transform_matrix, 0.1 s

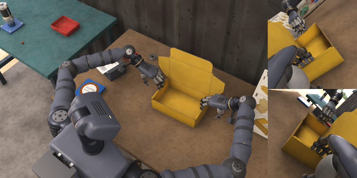R 599 -169 79, 0 25 -97, -8 96 25, 66, tips 15 8 124, 21 88 125, 3 90 123, -13 86 122, -28 88 109. L 573 154 79, 4 -23 -97, -8 97 -24, 66, tips 15 -8 124, 21 -88 125, 3 -90 124, -12 -86 121, -27 -88 109. Base. Camera -245 -552 1370, 44 46 -77, 64 -76 -9
right matrix: -0.997 -0.080 0.004 0.599 -0.077 0.964 0.254 -0.169 -0.024 0.252 -0.967 0.079; gripper: 0.066; thumb: 0.015 0.008 0.124; index: 0.021 0.088 0.125; middle: 0.003 0.090 0.123; ring: -0.013 0.086 0.122; little: -0.028 0.088 0.109
left matrix: -0.996 -0.085 0.036 0.573 -0.091 0.968 -0.233 0.154 -0.015 -0.235 -0.972 0.079; gripper: 0.066; thumb: 0.015 -0.008 0.124; index: 0.021 -0.088 0.125; middle: 0.003 -0.090 0.124; ring: -0.012 -0.086 0.121; little: -0.027 -0.088 0.109
base: 0.000 0.000 0.000

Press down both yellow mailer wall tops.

right matrix: -0.997 -0.080 -0.017 0.600 -0.082 0.975 0.208 -0.171 0.000 0.209 -0.978 0.058; gripper: 0.051; index: 0.021 0.084 0.125; middle: 0.004 0.083 0.127; ring: -0.013 0.085 0.122
left matrix: -0.996 -0.084 0.009 0.574 -0.084 0.977 -0.198 0.156 0.007 -0.198 -0.980 0.061; gripper: 0.051; thumb: 0.014 -0.008 0.125; index: 0.022 -0.084 0.125; middle: 0.004 -0.083 0.126
